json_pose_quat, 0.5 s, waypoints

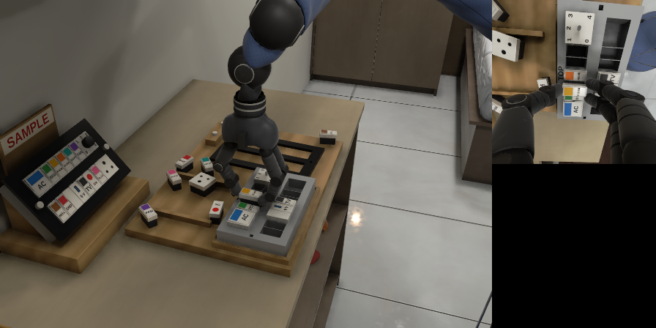R 736 51 101, -1 1 -100, -99 16 1, 39, tips 0 -31 176, 15 30 178, -15 31 178. Base. Camera 587 877 697, 16 -83 -54, -98 -18 -1
{"arm": {"position": [0.736, 0.051, 0.101], "rotation": [0.003, -0.648, 0.762, 0.007], "gripper": 0.039, "thumb": [0.000, -0.031, 0.176], "index": [0.015, 0.030, 0.178], "middle": [-0.015, 0.031, 0.178]}, "base": [0.000, 0.000, 0.000]}

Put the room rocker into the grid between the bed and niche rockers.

{"arm": {"position": [0.736, 0.050, 0.086], "rotation": [0.003, -0.648, 0.762, 0.008], "gripper": 0.024, "thumb": [0.000, -0.018, 0.173], "index": [0.015, 0.019, 0.175], "middle": [-0.015, 0.020, 0.175]}}
